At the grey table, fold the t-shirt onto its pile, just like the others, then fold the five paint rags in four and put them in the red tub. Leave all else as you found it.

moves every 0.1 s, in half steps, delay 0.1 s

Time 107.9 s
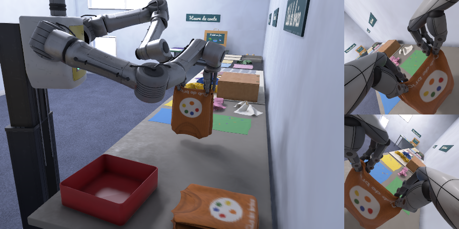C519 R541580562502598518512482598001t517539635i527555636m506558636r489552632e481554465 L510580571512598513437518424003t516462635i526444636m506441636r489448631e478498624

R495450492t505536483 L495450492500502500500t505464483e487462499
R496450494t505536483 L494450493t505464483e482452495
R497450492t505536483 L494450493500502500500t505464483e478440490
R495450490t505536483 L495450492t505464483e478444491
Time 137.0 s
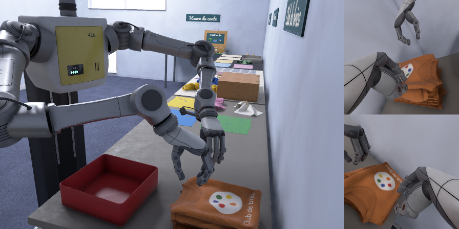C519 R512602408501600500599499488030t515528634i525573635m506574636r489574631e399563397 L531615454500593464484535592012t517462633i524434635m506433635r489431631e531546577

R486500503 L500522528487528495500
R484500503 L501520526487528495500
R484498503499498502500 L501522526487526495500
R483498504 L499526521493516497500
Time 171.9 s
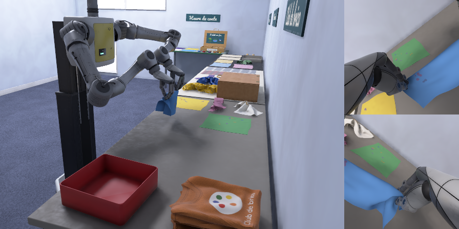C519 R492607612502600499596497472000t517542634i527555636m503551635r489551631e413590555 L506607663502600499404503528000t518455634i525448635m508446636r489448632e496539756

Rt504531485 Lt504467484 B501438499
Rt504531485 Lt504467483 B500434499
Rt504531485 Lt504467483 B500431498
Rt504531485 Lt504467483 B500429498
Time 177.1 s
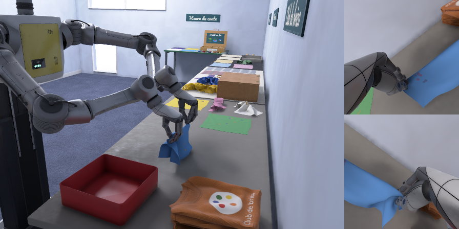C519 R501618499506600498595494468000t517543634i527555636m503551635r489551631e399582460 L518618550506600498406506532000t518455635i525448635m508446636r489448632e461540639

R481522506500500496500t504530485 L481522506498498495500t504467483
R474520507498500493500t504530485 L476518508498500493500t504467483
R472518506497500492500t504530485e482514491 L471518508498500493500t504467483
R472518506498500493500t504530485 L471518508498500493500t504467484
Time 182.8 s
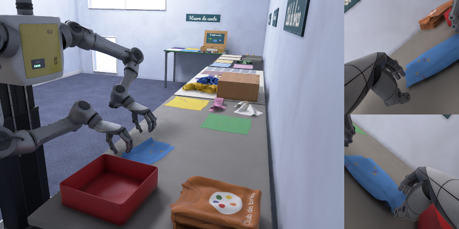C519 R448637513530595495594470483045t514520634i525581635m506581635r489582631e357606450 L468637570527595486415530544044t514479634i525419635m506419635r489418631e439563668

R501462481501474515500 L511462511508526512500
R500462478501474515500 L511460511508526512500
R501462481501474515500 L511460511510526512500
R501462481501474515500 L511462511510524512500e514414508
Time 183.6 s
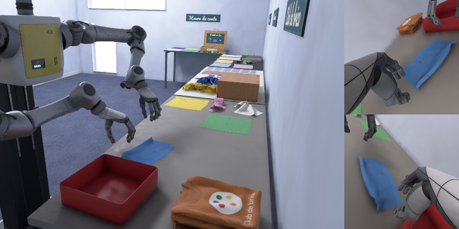C519 R449621506509600502598491519045t514520634i525581635m506581635r489582631e367581428 L472621575506600493434509575044t514479634i525419635m507419635r489418631e443531674

R498500499
R498502499500500500500
hold
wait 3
R498502499
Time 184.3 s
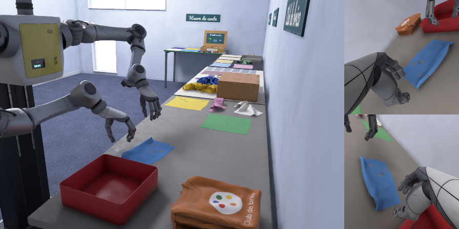C519 R449621506508600502598491520045t514520634i525581635m506581635r489582631e367580428 L472621575506600493434509575044t514479634i525419635m507419635r489418631e444530674

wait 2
R505506498500512500500t500502500i500499500m500498500r500498500 L512508485502492501500t500499500i500501500m500501500r500501500
R515512495501526503500t500505500i500498500 L524514471501482503500t500496500i500502500r500502500
R520516493501530503500t500501500i500499500r500499500 L529516464501480503500t500499500i500501500r500501500
R520514493499530502500 L530516466503480503500
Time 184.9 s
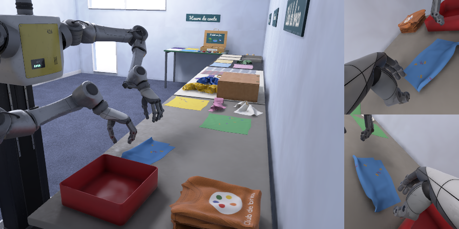C519 R452623505507600502600493505040t514523634i525579635m506580635r489581631e369584432 L476623570505600495427507568040t514477634i525420635m506420635r489420631e448534668

R517514494499530502500t500499500 L528516466504480501500
R517514496499530502500 L528516466502480501500
R517514496499530502500 L526516465502480501500e528512449
R517514494499530502500 L528516466502480501500
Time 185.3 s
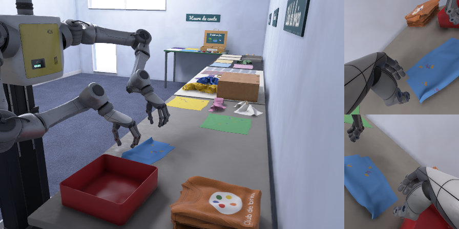C519 R456626504505600500598495483041t514522634i525579635m506579635r489581631e372589439 L483627563503600497418504556041t514478634i525420635m506420635r489419631e454538658

R517514494499530502500e527512531 L528516466502480501500
R517516494500530504500 L528518466503480503500
R519514494501530503500 L528516466503480503500
R519514496499530502500 L528516466502480501500
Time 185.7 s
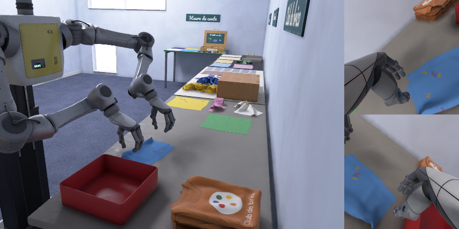C519 R460629502503600500592497461041t514522634i525579635m506579635r489581631e377593446 L489630556500600499410501543041t514478634i525420635m506420635r489419631e458541647

R517514496499530502500 L528516466502480501500
R517514496499528502500 L527516469502482501500e515508448
R510520495499516502500 L516518480502488501500e510508463
R503524499 L503522493e503514482
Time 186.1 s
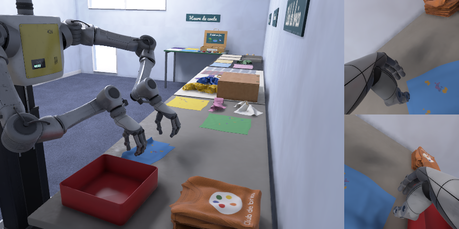C519 R464632502501600500584499445041t514522634i525579635m506579635r489581631e380596453 L495634550499600500405499532041t514478634i525420635m506420635r489419631e461544638

R496526499 L496522499e498516493
R496526500 L496522500e498514495
R497528501 L498522499e498514495
R498528499 L500522500e498516493
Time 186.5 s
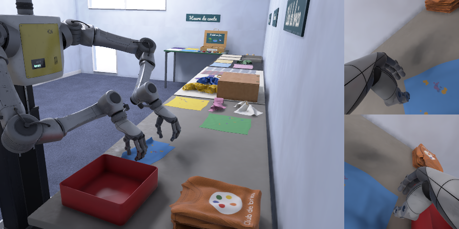C519 R464638502501600499584499445041t514522634i525579635m506579635r489581631e378597454 L495639550499600500405499532041t514478634i525420635m506420635r489419631e460548636

R498526499 L498522499e498514493
R498526499 L497522501e498514493
R497528501 L497522501e498514495
R498528499 L498522499e498512495
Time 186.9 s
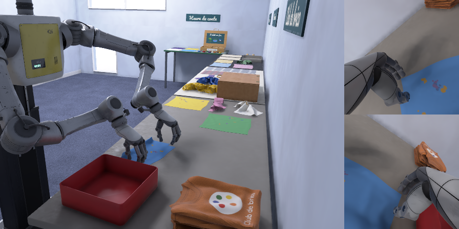C519 R464642501501600499584499445041t514522634i525579635m506579635r489581631e378598454 L495643550499600501405499532041t514478634i525420635m506420635r489419631e460550636

R498520499 L498516499e500506496
R498512499 L497512501
R498508499 L498510499
R498506499 L498508499
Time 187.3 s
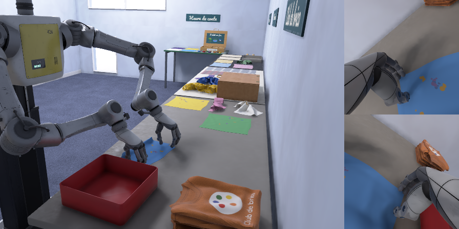C519 R464646501501600499584499445041t514522634i525579635m506579635r489581631e377599455 L495646550499600500405499532041t514478634i525420635m506420635r489419631e460553635

R497508501 L498508499
R497508501 L497508501
R498508499 L498508499
R498510499 L498508499
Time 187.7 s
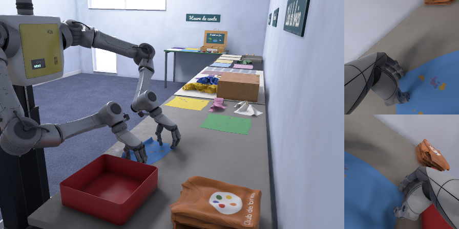C519 R464647502501600499584499445041t514522634i525579635m506579635r489581631e376600455 L495647550499600500405499532041t514478634i525420635m506420635r489419631e459554635

hold
hold
R497510501t500503500i500497500m500496500r500497500 L496508500t500498500i500503500m500503500r500503500
R495510502t501504500i500495500m500495500r500495500 L493508502t501496500i500504500m500504500r500504500
R493510502t501504500m500495500r500495500 L492508503i500504500m500504500r500504500
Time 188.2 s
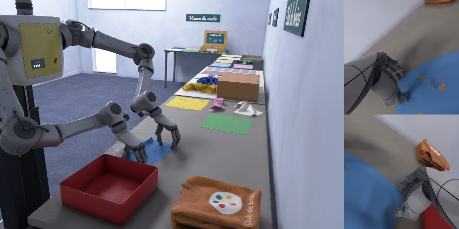C519 R464647502501600500584499445038t514523634i525578635m506577635r489579631e376600455 L495647549500600500405500532039t514477634i525421635m506422635r489421631e459555635

R493510502t501504500i500495500m500495500r500495500 L492508503t500497500i500504500m500504500r500504500
R493510502i500495500m500495500r500495500 L492508503t500497500i500504500m500504500r500504500
R492510503t500503500i500495500m500495500r500495500 L492508503i500504500m500504500r500504500
Rt500503500i500495500m500495500r500495500 L490508503t500497500i500504500m500504500r500504500
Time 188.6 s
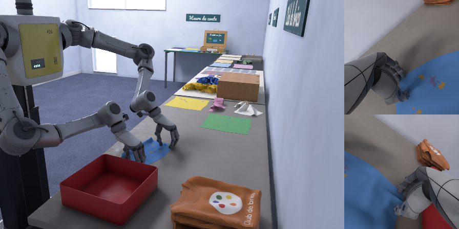C519 R463647502501600500584499445028t515527634i525572635m506571635r489572631e376600455 L494647550500600500405500532030t515473634i525426635m506427635r489426631e459555636

R492510503t500503500i500495500m500495500r500495500 L490508503i500504500m500504500r500504500
R492510503t500503500i500495500m500495500r500495500 L490508503t500498500i500504500m500504500r500504500
R492510503t500503501i500495500m500495500r500495500e503498499 L490508503t500498500i500504500m500504500r500504500
R492510503t500503501i500495500m500495500r500495500 L490508503t500498501i500504500m500504500r500504500
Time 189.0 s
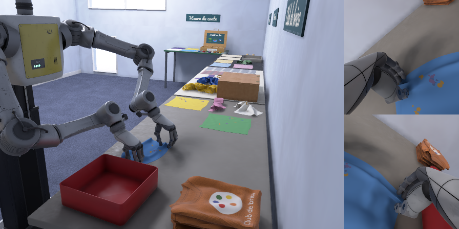C519 R462647503501600500584499445017t515531634i525565635m506564635r489566631e375600455 L493647550500600500405500532022t515469633i525431635m506432635r489432631e459555636

R492510503t500503500i500495500m500495500r500495500 L492508503t500498501i500504500m500504500r500504500
R492510503t501504500i500495500m500495500r500495500 L492508503t500498500i500504500m500504500r500504500
R492510503t501504500i500495500m500495500r500495500 L490508503t500497500i500504500m500504500r500504500
R492510503i500495500m500495500r500495500 L490508503i500504500m500505500r500504500
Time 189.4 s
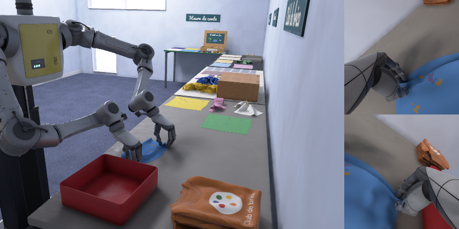C519 R461647504501600500584499445006t516536634i525559635m507558635r489559631e375601455 L492647551500600500405500532012t516465634i525436635m506437635r489437631e458555637

R493510502t501503501i500495500m500495500r500495500 L490508503t500498501i500503501r500505500
R493510502t501504500i500495499m500495500r500495500 Lt500498501i500504501m500505500r500505500
Rt501505500i500495499m500499500r500496500 Lt500497500i500505500m500505500r500505500
Rt501508498i499495498m500497498 Lt501495500i500506500m500506500r500505500
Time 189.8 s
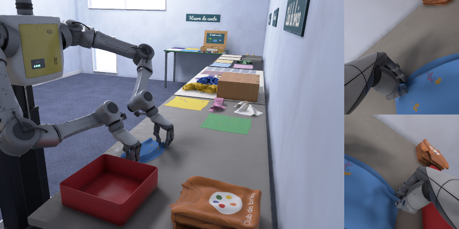C519 R460647504501600499584499445001t516538635i525555636m507555636r489554632e375601455 L491647551500600500405500532006t516462634i525440636m507440636r489442631e458555637

Rt502520493i497489496m499493497 Lt501494500i500506499m500506499r500505500
Rt504531486i495483492m499489494 Li500507498m500506499
Rt504534484i495481491m499488494 Lt501491498i499506498m500504498
Rt504533484 Lt502479492i497512495m499508496
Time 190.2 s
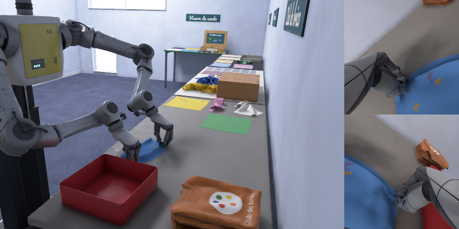C519 R460647504501600499584499445000t517540634i525552635m507555636r489551632e375601456 L491647551500600500405500532000t516461636i526446636m507445636r489448631e458555637

Rt504533484 Lt504467485i495518492m499511494
Rt504533485m497488494 L497510501500500500500t504465483i494519491m499512494
Rt504533485 Lt504466484
Rt504533485 Lt504466484i495519491
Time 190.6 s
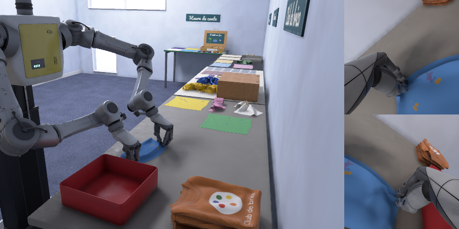C519 R460647504501600499584499445000t517540634i524553635m508555636r489551632e375601456 L491647551500600500405500532000t517459635i524447635m508445636r489448631e458555637

Rt504533485 Lt504466484
Rt504533485 Lt504465484
R496510499500502500500t504533485 Lt504465484m497513494
R496506499t504533485 L497506503t504465484
R496500499t504533485 L495500502t504465484
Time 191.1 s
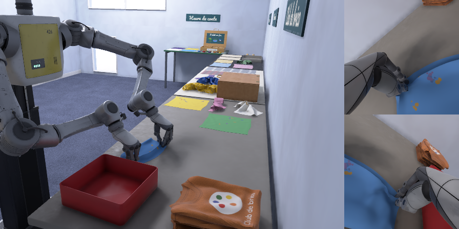C519 R460647504501600500583499445000t517540634i524553635m505554636r489551632e375601456 L491647551500600500405500532000t517459635i526447635m510445636r489448631e458555637

R496496499t504533485 L493494502t505465484e504486500
R494490500t504533485 L493490502t505464483
R494486500t504533485 L493486502t505465483
R496486500t504533485i495481491 L494486500t505465483
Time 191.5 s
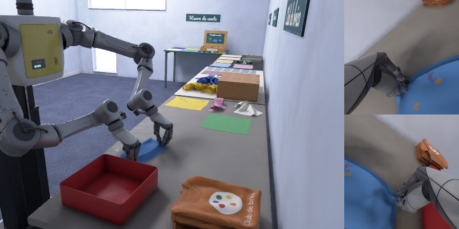C519 R460646504501600500583499444000t517541634i524553635m505554636r489551632e375601455 L490646551500600500405500532000t517459635i526448635m510445637r489448631e459554638

R496486500t504533485 L496486500t505465483
R496488500t504532485 L496486500t505465483
R496484500500498500500t504533485m500488494 L493482502t505465483
R497474503500496500500t504532485e512486492 L490474505500498500500t505465483
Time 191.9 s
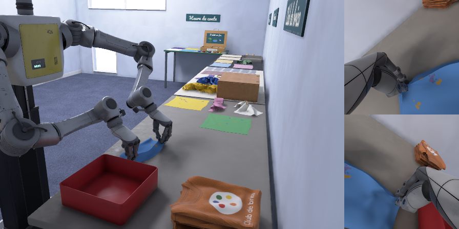C519 R459643504501600499583499444000t517541634i526553635m505554636r489551632e375601455 L489643551500600500405500532000t517459635i526448635m510445637r489448631e459552639

R496468505500496500500t504532485e514484490 L486470508500496500500t505465483
R494468504500496500500t504532485 L486468510500494500500t505465483
R495470502500494500500t504532485 L486470508500494500500t505465483
R495468502t504532485 L488468508t505465483
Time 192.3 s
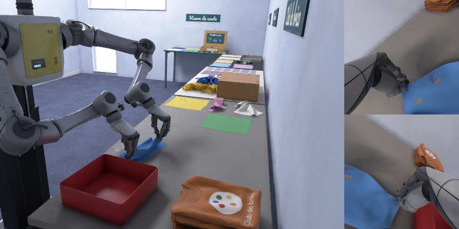C519 R458636505501600500585499447000t517542634i526553635m504553636r489551632e376598453 L487636553500600500404500529000t517459635i526448635m510445637r489448631e459548641

R495470502499496502500t504532485 L486468508500496500500t504465483e504472506
R494470504501494503500t504532485 L486468508500494500500t504465483
R494468504t504532485 L488470508t504465483
R496466505500496500500t504532485 L486468508502496501500t504465483
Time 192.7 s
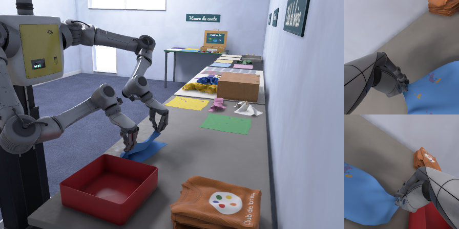C519 R457629506500600500587500450000t517542634i526553635m504553636r489551632e378596452 L484628555500600499403500525000t517459635i526448635m509445637r489448631e459542644

R496468505500494500500t504532485 L486468510502494501500t504465483
R494470504500494500500t504532485e514482492 L488470508t504465483
R499466502500496500500t504532485e520478493 L493466506500496500500t504465483
R511460500500496500500t504532485 L500458504500494500500t504465483
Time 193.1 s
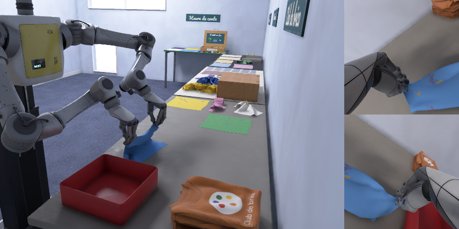C519 R457621507501600500589500454000t517542634i526553635m504553636r489551632e381593451 L482621557500600500403500522000t517459635i526448635m509445637r489448631e459538646

R518456498500494500500t504532485 L507456505500494500500t504465483
R517454500500494500500t504532485 L508456501500496500500t504465483e504460501
R518454498500494500500t504532485 L510454502503494499500t504465483
R518454498500494500500t504532485 L509454504503494499500t504465483
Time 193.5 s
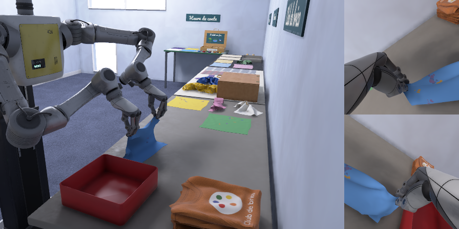C519 R461612507501600500590499457000t517542634i526553635m504553636r489551632e387589450 L484612558500600499402500518000t517459635i526448635m509445637r489448631e460531647

R518454498500494500500t504532485e527466497 L507454503500494500500t504465483
R517456500500494500500t504532485e527466497 L507454503500494500500t504465483
R518456498500496500500t504532485e526468499 L509454504500494500500t504465483
R519456496500496500500t504532485 L509456504500494500500t504465483
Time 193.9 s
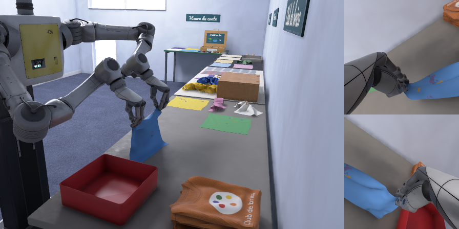C519 R465602507500600500592500461000t517542634i526553635m504553636r489551632e392583450 L486601558500600500401500514000t517459635i526448635m509445637r489448631e459524648

R523460496500496500500t504532485 L515460499t504465483
R531470492500496500500t504532485 L526470493502498501500t504465483
R537476488t504532485 L531476491502498501500t504465483
R537478486501498498500t504532485 L532478489500498500500t504465483
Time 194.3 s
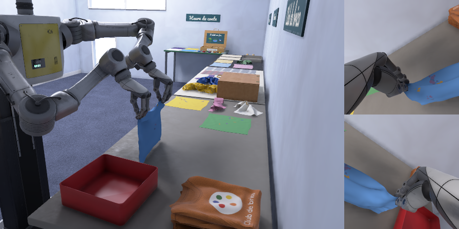C519 R470594506500600500593500464000t517542634i526553635m504553636r489551632e395579450 L490594558500600500401500511000t517459635i526448635m509445637r489448631e459520648

R537476486501498498500t504532485 L532478489t504465483
R537476488t504532485 L534476489501498498500t504465483
R537478488501498498500t504532485 L534476489t504465483
R537478488t504532485 L532478489499498497500t504465483e505482482
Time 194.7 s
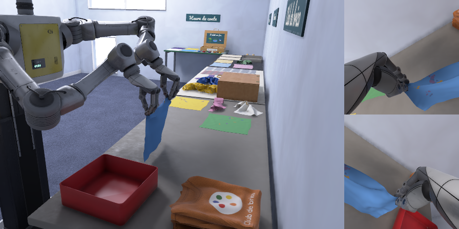C519 R479589503500600500594500465000t517542634i526553635m504553636r489551632e400574451 L498589556500600500400500510000t517459635i526448635m509445637r489448631e460518645

R537478486500498500500t504532485 L532478489498498499500t504465484
R537476486t504532485e523466502 L533476491500498500500t504465483
R527484491499498497500t504532485 L524482494t504465483
R510492495t504532485 Lt504465483
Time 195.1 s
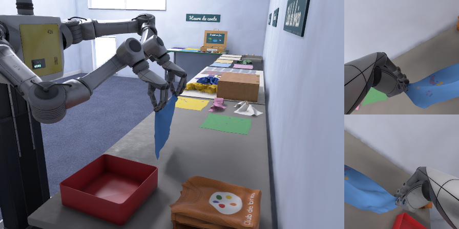C519 R488584501499600500594501466000t517542634i526553635m504553636r489551632e404568452 L506584554499600500400499509000t517459635i526448635m509445637r489448631e461514642

Rt504532485 Lt504465483
Rt504532485 Lt504465483
R496502499t504532485 L498500499t504465483
Rt504532485 Lt504465483
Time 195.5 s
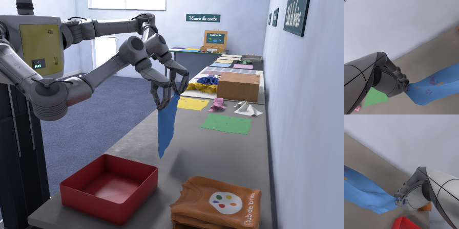C519 R489583500500600500594500467000t517542634i526553635m504553636r489551632e405567452 L507583554500600500400500509000t517459635i526448635m509445637r489448631e461514642

Rt504532485 Lt504465483
Rt504532485 Lt504465483
Rt504532485 Lt504465483
Rt504532485 Lt504465483
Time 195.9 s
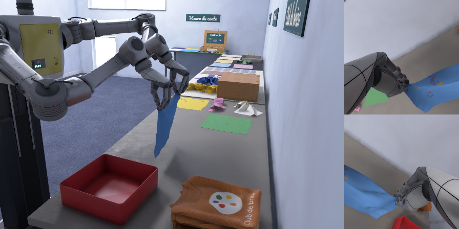C519 R489584500500600500594499467000t517542634i526553635m504553636r489551632e404567452 L507583554500600500400500508000t517459635i526448635m509445637r489448631e461514642

Rt504532485 Lt504465483
R496500500t504532485 Lt504465483
Rt504532485 Lt504465483
Rt504532485 Lt504465483
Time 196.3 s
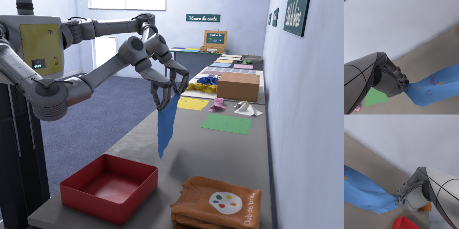C519 R489583500500600500594499467000t517542634i526553635m504553636r489551632e404567452 L507583554500600500400500508000t517459635i526448635m509445637r489448631e461514642

Rt504532485 Lt504465483
Rt504532485 Lt504465483
Rt504532485 Lt504465483
Rt504532485 Lt504465483
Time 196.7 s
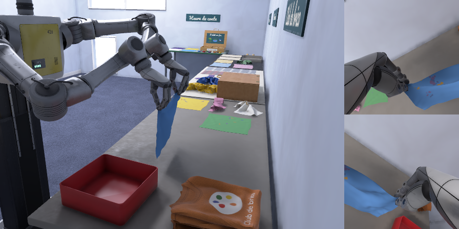C519 R489583500501600500594499466000t517542634i526553635m504553636r489551632e404567452 L507583554500600500400500508000t517459635i526448635m509445637r489448631e461514642

Rt504532485 Lt504465483
Rt504532485 Lt504465483
Rt504532485 Lt504465483
Rt504532485 Lt504465483
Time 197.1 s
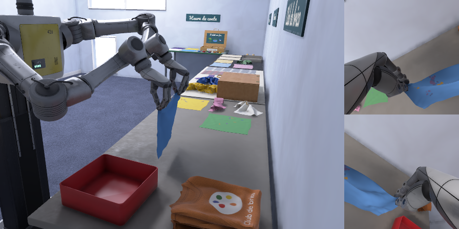C519 R489583500500600500594499467000t517542634i526553635m504553636r489551632e404567452 L507583554500600500400500508000t517459635i526448635m509445637r489448631e461514642

Rt504532485 Lt504465483
Rt504532485 Lt504465483
Rt504532485 Lt504465483
Rt504532485 Lt504465483
